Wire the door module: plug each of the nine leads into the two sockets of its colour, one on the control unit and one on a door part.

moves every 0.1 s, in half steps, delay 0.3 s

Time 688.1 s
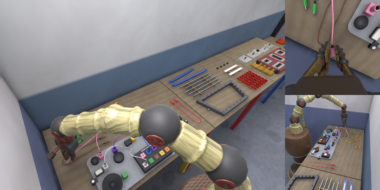C545 R425704341487599502591513460013e525586311

R589480578522444496500
R590496579521442494500
R589518578521444491500
R584538574521448491500
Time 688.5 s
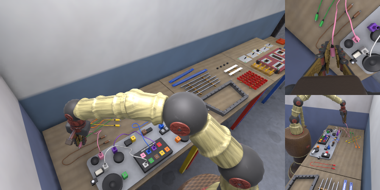C545 R442689356485598510599515500013e542573313

R573564564518454491500
R559582553515462493500
R544598537512472496500
R531602524509482495500
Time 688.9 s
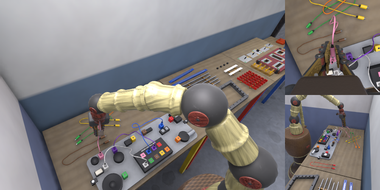C545 R458693371484597517592508537013e548571315

R518582514506490498500
R508556504
R504526499502498499500
hold
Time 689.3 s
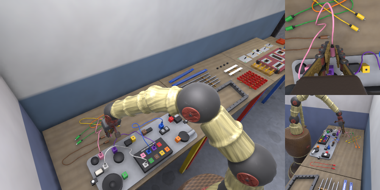C545 R468713381484596521582501557013e546577322

hold
hold
R510502503
R519508505
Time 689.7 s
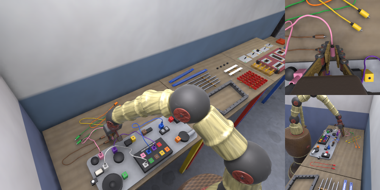C545 R469721381484596522580499559013e543580324

R524514501500500503500
R523516497
R518512491
R513502487
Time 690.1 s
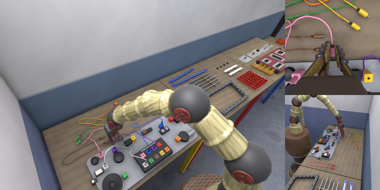C545 R470722382484596522581500559013e544581325

R510492487
R510486487
R513486485
R513488485
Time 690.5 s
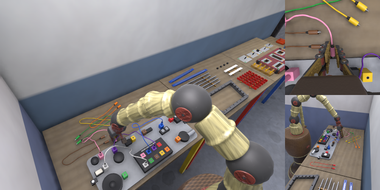C545 R474725381483596522581501559013e545581325

R512488486
R512492486
R510494487
R508496491499502498493
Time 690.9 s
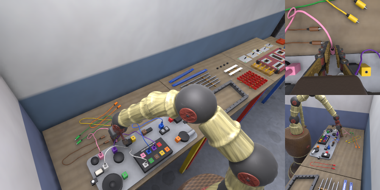C545 R476723378483596522580501559014e548578322

R500494503
R490490516500500500500
R477480533
R472470542
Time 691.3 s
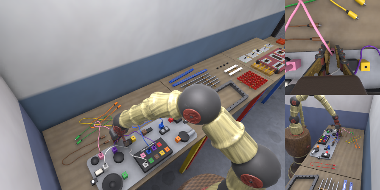C545 R477722376483596522581500559014e548577321

R476446537
R486424524
R499400508
R517392492
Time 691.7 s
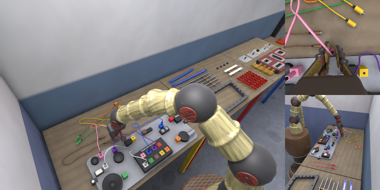C545 R472719382484596522581500559013e547578324

R539396475499498498500
R558412460498496497500
R576436445496496495500
R590458437493496495500
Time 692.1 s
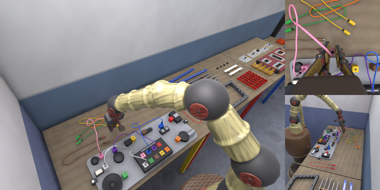C545 R472700385483596522581500559013e554571320

R597480432493496495500
R600496430493494495500
R599512428495494494500
R595526430495496494500
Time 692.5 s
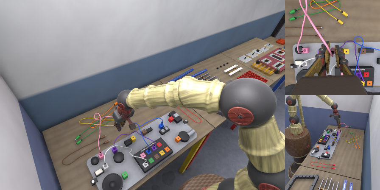C545 R486685374484597520579500561013e570561308

R583548440493496495500
R569564451495496497500
R545560470
R525546483499498498500
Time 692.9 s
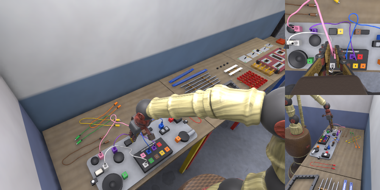C545 R507687360486598517576500564013e585557298

R511524491
hold
hold
hold
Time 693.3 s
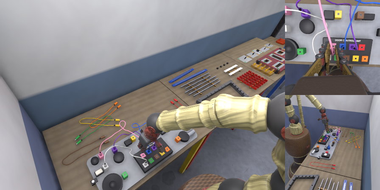C545 R517700353488598514575500566013e585558297

R504496499
hold
hold
R501506502497500500500
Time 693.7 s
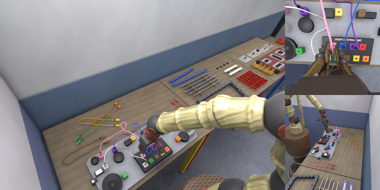C545 R517701352488598514575500566013e585558298

R500516503495500497500
R498526504495500497500
R499530506493500498500
R502530503
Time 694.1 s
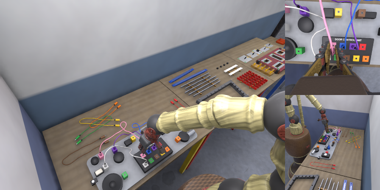C545 R518702352488599512575501566013e583559300

R503524500
R503518498
R502516496500500500500
R502514499
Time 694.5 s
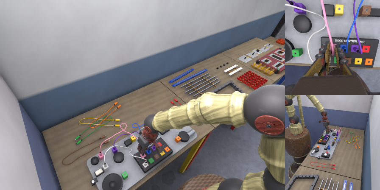C545 R517709354490599508575502566013e577561305

R502514499
R503518498
R505520496
R505520496
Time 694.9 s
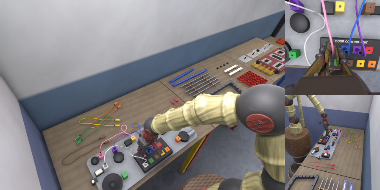C545 R517712353491599508575501566013e576562306

R505518496
hold
hold
R502508499500500500500
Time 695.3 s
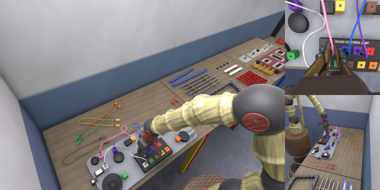C545 R517714353490599509575502566013e574563307

R501500502500500500510
R501498502
hold
hold
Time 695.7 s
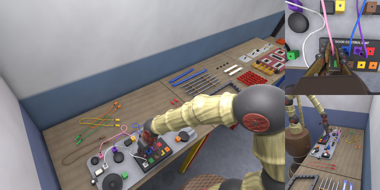C545 R517714353491599509575501566013e574563307

R503496498501500502500
hold
R505496496501500502500
R510494490504500505500
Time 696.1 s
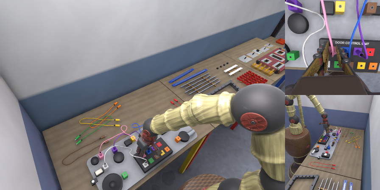C545 R517715354491599508575501566023e574563307

R515484483509500508500
R521456478513500510500
R521428476513500510505
R508404484509494505500
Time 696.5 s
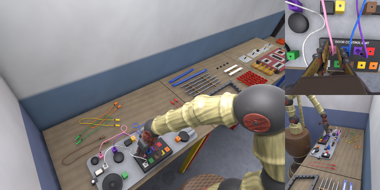C545 R517714353489599510575502566023e576563306

R485398497503484498500
R444416516501464489500
R410446527502446480500
R387472535503434478500
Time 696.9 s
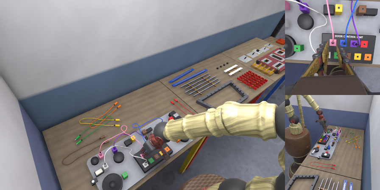C545 R521701348482597518574501568023e591558293

R382486537500430477500
R385492534500428480500
R386496533498426481500
R386504533498428484500
